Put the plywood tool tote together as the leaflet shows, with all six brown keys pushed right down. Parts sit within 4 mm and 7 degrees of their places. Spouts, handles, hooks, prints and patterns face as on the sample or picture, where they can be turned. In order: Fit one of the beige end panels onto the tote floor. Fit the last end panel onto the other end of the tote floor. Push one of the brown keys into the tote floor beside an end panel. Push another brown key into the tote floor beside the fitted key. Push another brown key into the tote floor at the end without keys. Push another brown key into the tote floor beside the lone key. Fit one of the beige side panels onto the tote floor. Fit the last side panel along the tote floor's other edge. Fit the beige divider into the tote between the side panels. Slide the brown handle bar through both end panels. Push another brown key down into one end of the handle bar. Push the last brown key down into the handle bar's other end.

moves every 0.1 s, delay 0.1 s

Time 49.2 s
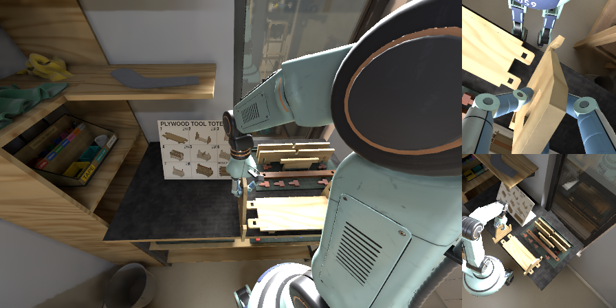C546 R509622325506596474400505497006t500484646i506507643m495507643e536510278

R510502498503502499500
R510505499
R507507499
R505505501
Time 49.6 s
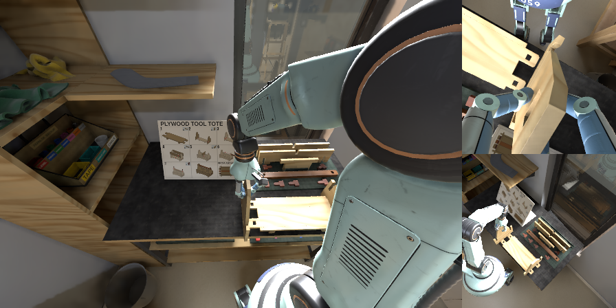C546 R513624324506597477400506499006t500484646i506507643m495507643e537510276

R505502501
R504501500
hold
R501501500500500499500
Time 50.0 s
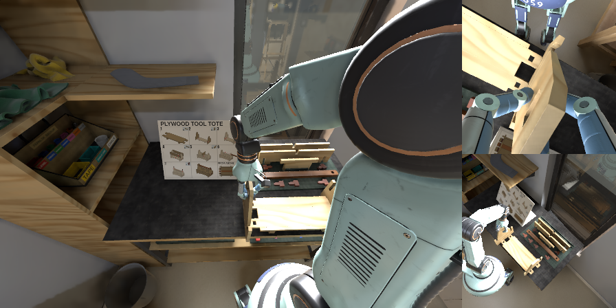C546 R514625324506597477400506499006t500484646i506507643m495507643e537510277

R501501500500500498500
R502499500500500497500
R503497500501500497500
R506497500501500497500
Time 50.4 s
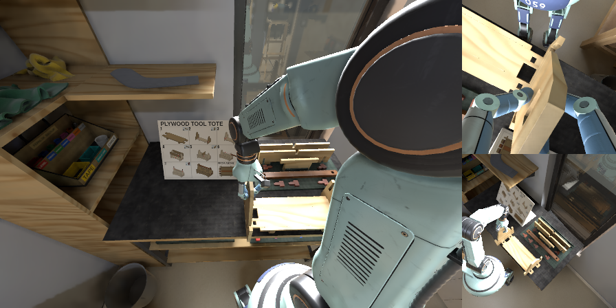C546 R515625324509597477400509499006t500484646i506507643m495507643e537510277

R508498500500500497500
R508498500t500517491
R507499501500500498500
R505498500t500517491i489490491m511490491
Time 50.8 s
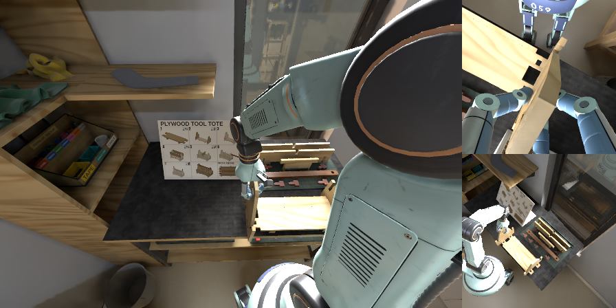C546 R519625324512597477401512499006t500484647i506507643m495507643e537510276

Rt500516491
R500498500500500499500i489490492m510490492
hold
R500499501500500499500
